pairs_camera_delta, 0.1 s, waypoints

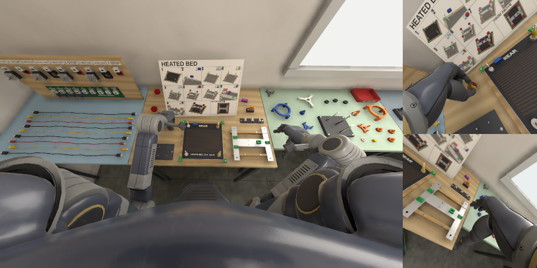R 341 39 579, 0 46 89, 0 -89 46, 96, tips 15 -12 123, 21 106 124, 4 106 125, -13 107 122, -28 104 102. L -147 -38 686, 0 45 89, -11 89 -44, 0, tips 15 -37 125, 16 -59 126, 7 -45 64, -10 -42 58, -22 -41 52. Base. Head 0 63. Camera 684, 0 -45 -89

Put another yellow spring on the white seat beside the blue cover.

R: position x=+0 y=+0 z=+0 rotation rx=+0.4 ry=-0.2 rz=+0.1 | L: position x=+55 y=-37 z=+5 rotation rx=-0.1 ry=-0.7 rz=-1.5 grip=+1 thumb thumb_x=+1 thumb_y=-7 thumb_z=-2 index index_x=+1 index_y=+8 index_z=-2 middle middle_x=+0 middle_y=+0 middle_z=+0 ring ring_x=+0 ring_y=+1 ring_z=+1 little little_x=+0 little_y=+0 little_z=+0 | base forward=+0 left=+0 turn_left=+0.0 | head pan=+0.1 tilt=-0.1
